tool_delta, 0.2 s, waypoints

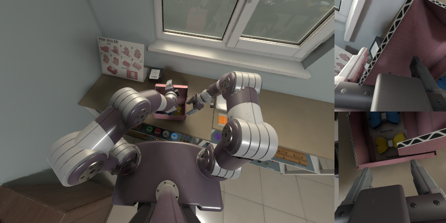R 154 682 414, -46 88 4, 8 0 100, 78. L 30 569 500, 8 45 89, 30 84 -45, 86. Base. Camera 764, 0 87 49, 100 0 0

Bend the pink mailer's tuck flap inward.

R498499507500499500501 L499499497485494499498 B500500500
